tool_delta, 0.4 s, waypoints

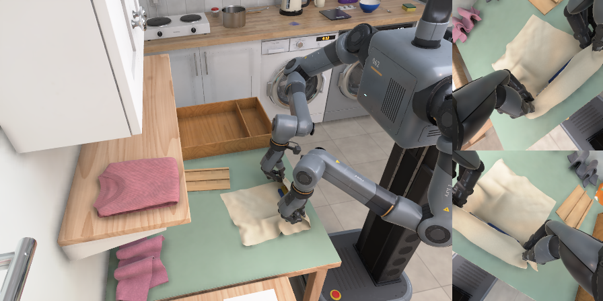R 162 830 828, 46 88 8, -87 47 -18, 0, tips 15 43 124, 24 53 126, 6 53 126, -13 48 121. L 197 830 651, 47 88 6, 88 -48 7, 0, tips 16 -36 125, 24 -51 125, 6 -49 125, -14 -43 56. Base. Camera 1699, -3 64 77, 100 5 0

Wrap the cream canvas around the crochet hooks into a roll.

R499506499505500500500t505522491i499485494m500492496r499501500 L500494500495499499500t503476491i499513495m500509495r500501502 B500500500
